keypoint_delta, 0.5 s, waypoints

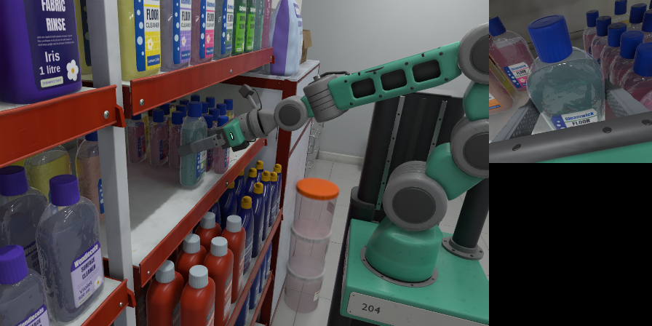R -109 300 863, -87 42 25, 28 0 96, 91. Camera 406, 2 37 93, 100 -6 0

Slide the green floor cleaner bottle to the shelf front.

R517511496503500510499500491
